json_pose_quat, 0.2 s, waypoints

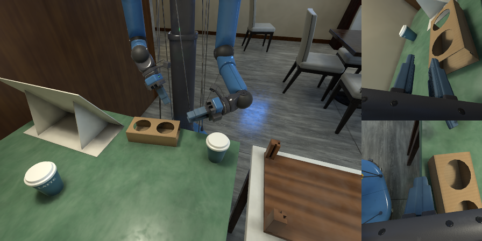R 346 -53 116, 36 49 -79, 93 -13 34, 0. L 459 56 116, 30 -93 -19, -44 4 -90, 26. Base. Camera 997 55 557, -76 -5 -65, -6 100 -2
{"right": {"position": [0.346, -0.053, 0.116], "rotation": [0.051, -0.683, -0.656, -0.316], "gripper": 0.000}, "left": {"position": [0.459, 0.056, 0.116], "rotation": [0.033, 0.277, -0.721, 0.635], "gripper": 0.026}, "base": [0.000, 0.000, 0.000]}

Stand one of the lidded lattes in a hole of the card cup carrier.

{"right": {"position": [0.339, -0.053, 0.120]}, "left": {"position": [0.476, 0.075, 0.143], "rotation": [0.076, 0.437, -0.686, 0.576], "gripper": 0.066}}
